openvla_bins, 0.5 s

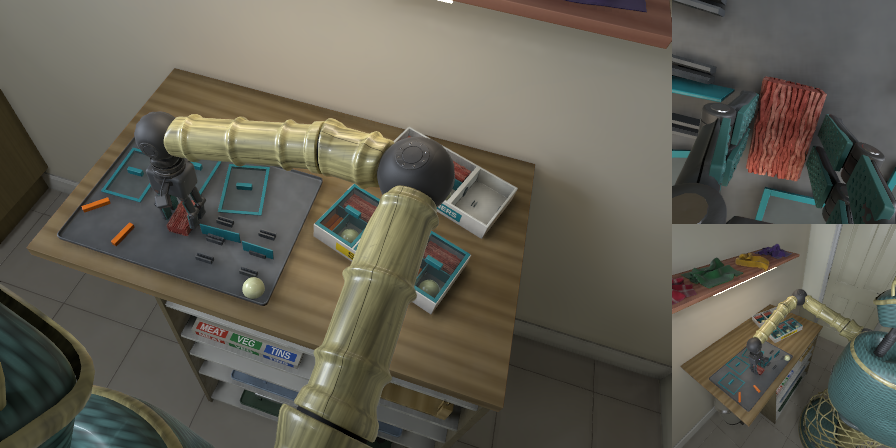R -337 -28 1122, -6 58 81, -94 -30 15, 54. Base. Camera 954, 5 -58 -82

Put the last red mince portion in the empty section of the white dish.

127 133 135 128 133 135 124 128 128 128
